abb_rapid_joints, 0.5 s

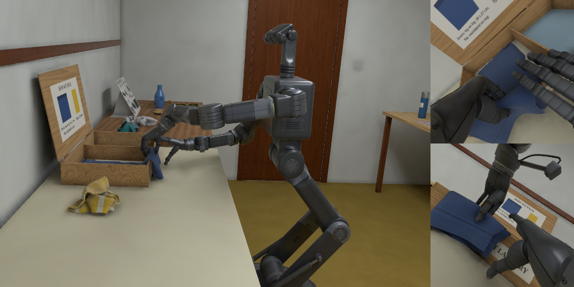R joints 19 33 -43 100 -45 -24 81, 554 -118 881, 73 23 -64, 61 19 76, 96, tips 17 -6 124, 26 140 100, 4 150 106, -17 142 101, -37 122 87. L joints 81 9 -93 73 46 -70 73, 589 -24 911, -1 0 -100, -100 0 1, 14, tips 16 -29 126, 22 -57 126, 4 -58 127, -13 -59 122, -28 -56 110. Torso joints 325. Base. Camera 448 1896 1447, -8 -97 -24, -100 7 5
T_ROB_R: MoveAbsJ [19.0,32.7,-43.2,100.2,-44.8,-24.2,81.1], vmax, fine, tool0;
T_ROB_R: g_MoveTo 96.0;
T_ROB_R: Set_thumb [17.2,-5.8,123.8];
T_ROB_R: Set_index [25.8,140.3,100.2];
T_ROB_R: Set_middle [3.9,149.9,105.7];
T_ROB_R: Set_ring [-16.9,141.8,100.8];
T_ROB_R: Set_little [-36.9,121.8,87.3];
T_ROB_L: MoveAbsJ [81.1,8.8,-92.7,72.7,46.4,-69.6,73.5], vmax, fine, tool0;
T_ROB_L: g_MoveTo 13.6;
T_ROB_L: Set_thumb [15.6,-28.6,125.7];
T_ROB_L: Set_index [21.7,-56.7,126.5];
T_ROB_L: Set_middle [4.2,-57.6,126.7];
T_ROB_L: Set_ring [-12.8,-58.7,122.2];
T_ROB_L: Set_little [-28.2,-55.8,110.2];
Set_torso [324.6];
Set_base [0.0,0.0,0.0];

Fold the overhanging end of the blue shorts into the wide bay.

T_ROB_R: MoveAbsJ [18.9,32.8,-43.2,100.3,-44.9,-24.2,81.1], vmax, fine, tool0;
T_ROB_R: Set_thumb [17.4,-5.7,123.6];
T_ROB_R: Set_middle [3.9,149.7,106.5];
T_ROB_R: Set_ring [-16.7,141.3,101.3];
T_ROB_R: Set_little [-36.9,121.2,87.1];
T_ROB_L: MoveAbsJ [81.7,9.0,-92.2,73.5,46.6,-70.9,74.0], vmax, fine, tool0;
T_ROB_L: g_MoveTo 0.5;
T_ROB_L: Set_thumb [15.4,-41.8,122.6];
T_ROB_L: Set_index [21.2,-50.0,124.4];
T_ROB_L: Set_middle [3.8,-53.6,125.2];
T_ROB_L: Set_ring [-12.6,-57.0,121.5];
T_ROB_L: Set_little [-27.3,-52.7,109.2];
Set_base [0.1,0.0,0.0];
